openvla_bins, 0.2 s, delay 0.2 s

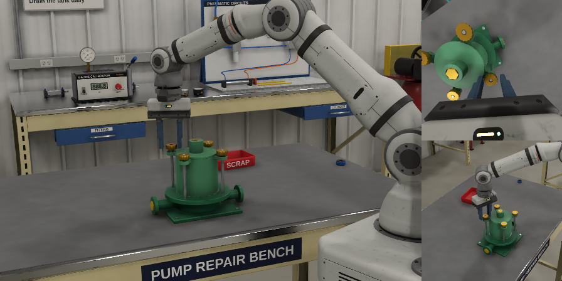R -108 8 1592, 2 97 23, -100 2 1, 37. Camera 544, -2 -97 -23

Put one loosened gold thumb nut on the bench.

129 127 128 130 215 148 86
